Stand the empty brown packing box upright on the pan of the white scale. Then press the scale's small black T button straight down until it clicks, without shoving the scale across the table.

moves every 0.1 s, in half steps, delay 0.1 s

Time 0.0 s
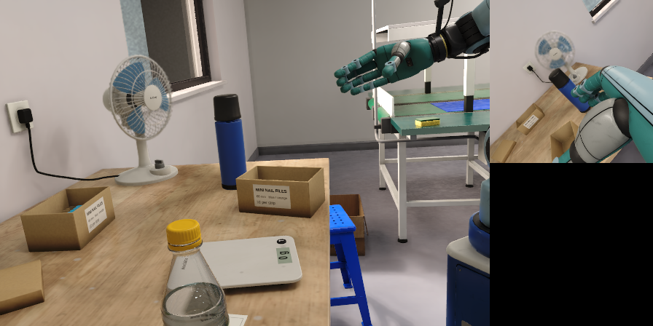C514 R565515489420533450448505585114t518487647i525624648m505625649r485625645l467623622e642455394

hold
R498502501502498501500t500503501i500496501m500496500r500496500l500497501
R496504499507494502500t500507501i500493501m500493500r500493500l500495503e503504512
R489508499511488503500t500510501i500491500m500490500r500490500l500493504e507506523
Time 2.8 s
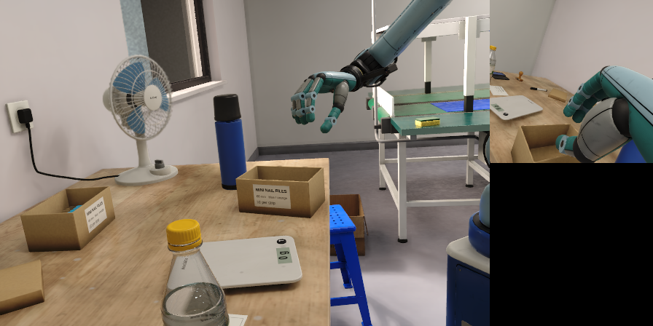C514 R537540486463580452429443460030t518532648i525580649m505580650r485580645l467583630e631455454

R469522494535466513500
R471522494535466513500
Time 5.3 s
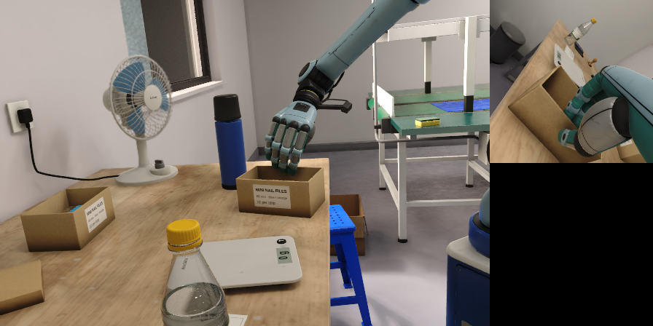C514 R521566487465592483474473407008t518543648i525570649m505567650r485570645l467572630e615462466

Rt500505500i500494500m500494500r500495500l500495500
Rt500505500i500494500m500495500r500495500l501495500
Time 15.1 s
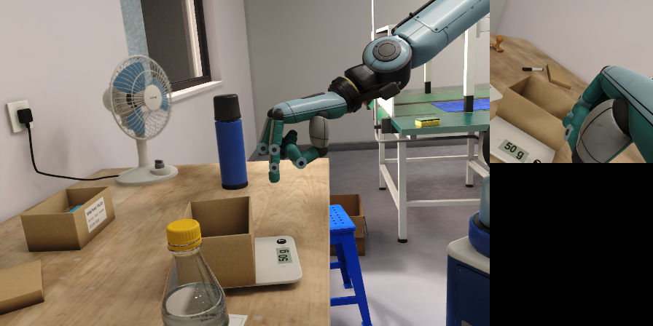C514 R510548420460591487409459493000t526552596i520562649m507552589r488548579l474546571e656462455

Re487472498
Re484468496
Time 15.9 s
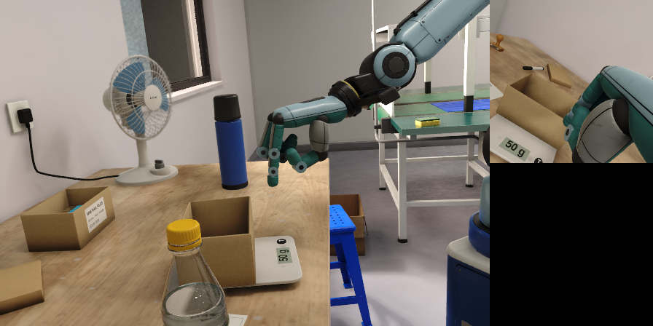C514 R510553420461591487409459493000t526552596i519564650m507552589r488548579l474546571e651458453

R500580500
R500578500
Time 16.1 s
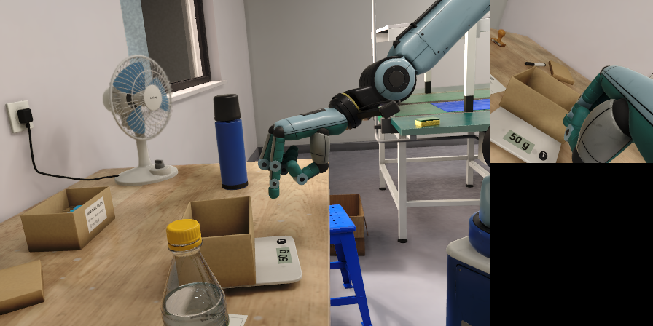C514 R510559420461591487409460493000t526552596i519564650m507552589r488548579l474546571e648460453

R500570500
R500556500
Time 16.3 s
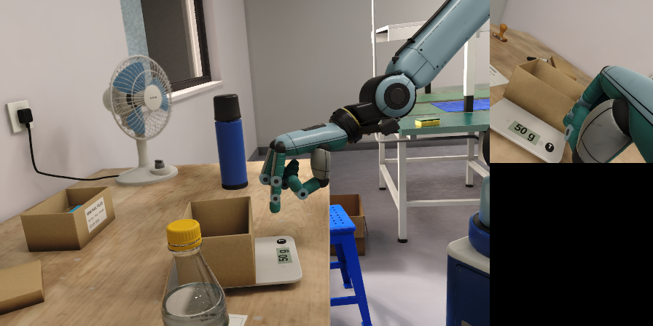C514 R510566420461591487409459493000t526552596i519564650m507552589r488548579l474546571e645461452

R500540500
R500522500
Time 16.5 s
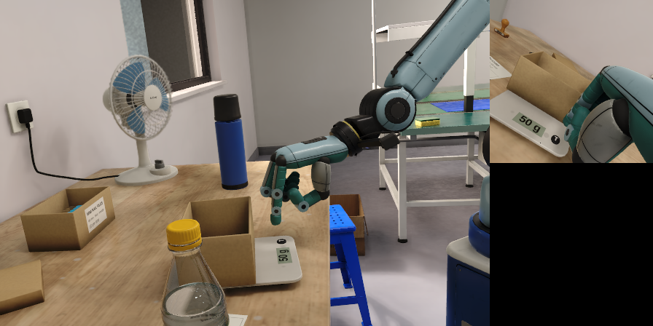C514 R510569420461591487409459493000t526552596i519564650m507552589r488548579l474546571e643462452

hold
hold
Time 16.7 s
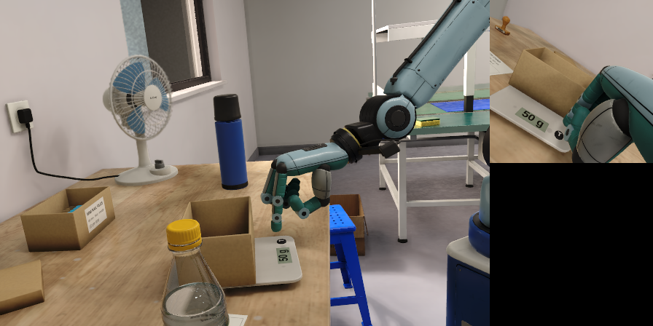C514 R510571420460591487409459493000t526552596i519564650m507552589r488548579l474546571e642463451

hold
R500502500
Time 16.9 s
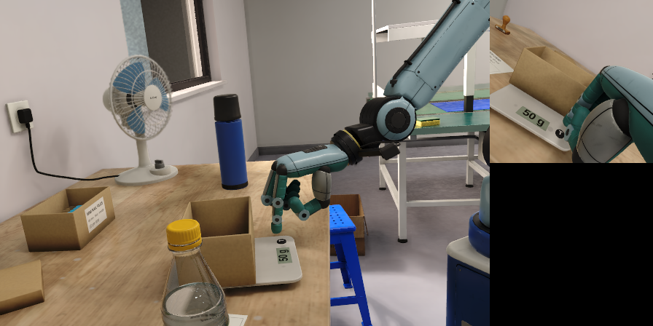C514 R510571420460591487409459493000t526552596i519564650m507552589r488548579l474546571e642463451

R500504500
R500508500
R500510500
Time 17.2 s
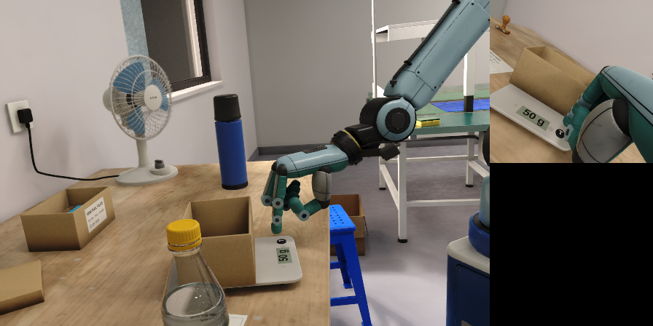C514 R510572420460591487409459493000t526552596i519564650m507552589r488548579l474546571e641463451

R500512500
R500512500
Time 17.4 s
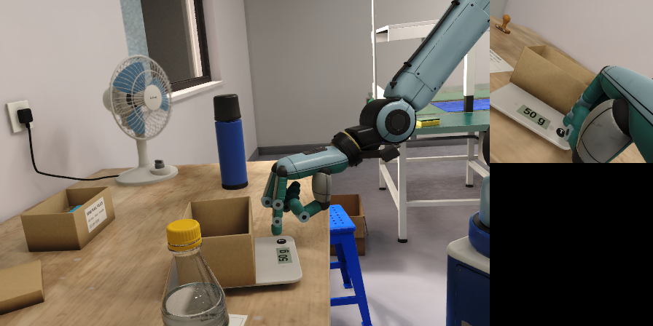C514 R510573420460591487409459493000t526552596i519564650m507552589r488548579l474546571e641463451

R500512500
R500512500
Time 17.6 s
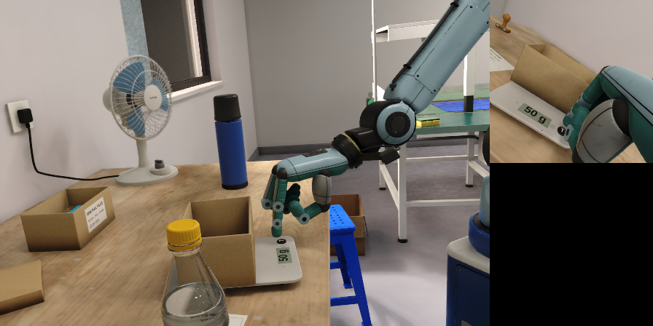C514 R510574420460591487409459493000t526552596i519564650m507552589r488548579l474546571e640463451

R500512500
R500512500
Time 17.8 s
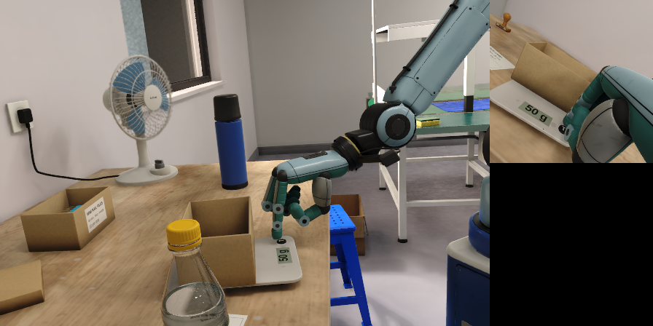C514 R510575420460591487409459493000t526552596i519564650m507552589r488548579l474546571e640463451

R500510500
R500510500
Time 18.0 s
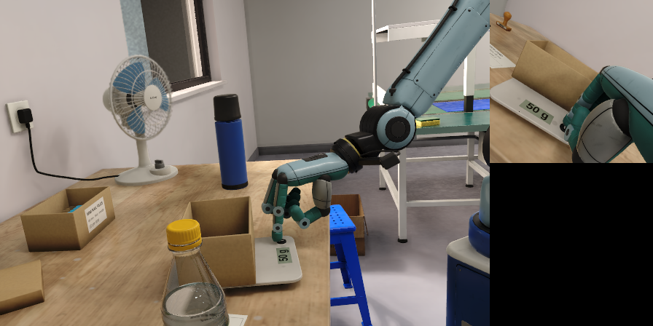C514 R510576420460591487409459493000t526552596i519564650m507552589r488548579l474546571e639464451

R500512500i497498499
R500514500
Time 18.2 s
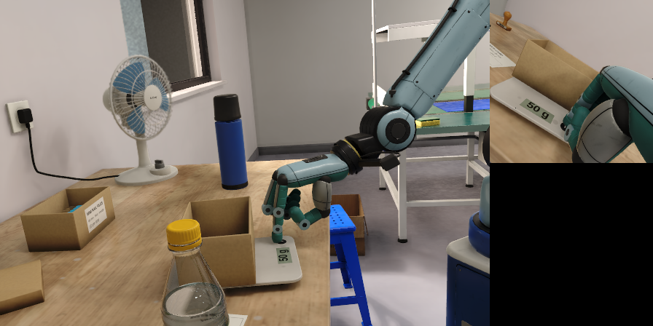C514 R510576420460591487409459493000t526552596i519564650m507552589r488548579l474546571e639464451

R502516501i498497499
R502520501i498496498
